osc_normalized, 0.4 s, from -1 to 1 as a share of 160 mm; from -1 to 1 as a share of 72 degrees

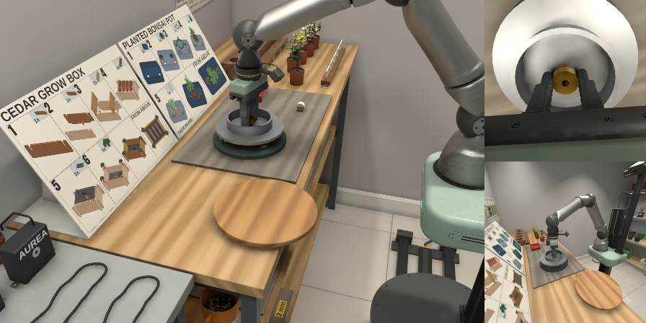R 604 100 77, 0 0 -100, 24 97 0, 30. Base. Camera 257 1136 636, 28 -80 -53, -95 -33 -2

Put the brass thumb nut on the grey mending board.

[0.000, 0.000, 0.000, 0.000, 0.000, 0.642, 1.00, 0.000, 0.000, 0.000]
